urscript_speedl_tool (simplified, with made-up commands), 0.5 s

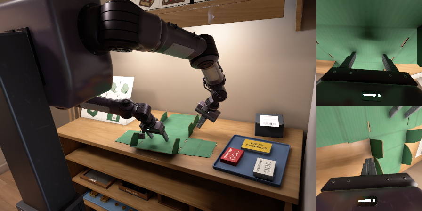R 152 519 1027, -43 87 26, -74 -50 45, 0. L -61 550 999, 25 88 41, -86 0 51, 80. Base. Camera 1368, -4 35 94, 99 12 0

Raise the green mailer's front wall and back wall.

right: speedl(in_tool([-0.028, 0.043, 0.040, -0.01, 0.05, -0.12]), a=5)
right: rq_move(243)
left: speedl(in_tool([0.006, 0.000, 0.008, -0.03, 0.01, 0.02]), a=5)
left: rq_move(69)
set_base([0.000, 0.000, 0.000])
